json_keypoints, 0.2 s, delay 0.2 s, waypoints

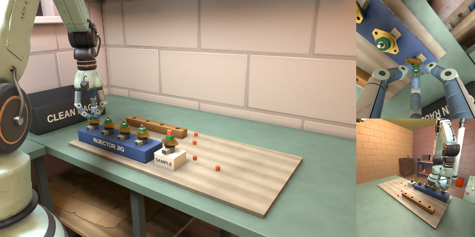R 285 341 105, 0 0 -100, -52 85 0, 15, tips 0 -15 147, 13 8 147, -14 8 146. Base. Camera -40 -561 398, 57 76 -33, 79 -61 -2
{"arm": {"points": [284.9, 341.5, 224.5, 293.9, 326.0, 104.6, 275.5, 356.1, 104.5], "thumb": [0.0, -15.0, 146.8], "index": [13.5, 8.0, 146.8], "middle": [-13.9, 8.3, 146.5]}, "base": [0.0, 0.0, 0.000]}

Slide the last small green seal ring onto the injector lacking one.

{"arm": {"points": [285.7, 340.3, 223.3, 297.0, 320.8, 103.1, 272.2, 361.2, 103.5], "thumb": [0.0, -22.1, 147.2], "index": [19.5, 10.8, 147.2], "middle": [-19.8, 11.9, 146.8]}, "base": [-0.4, -0.1, 0.000]}
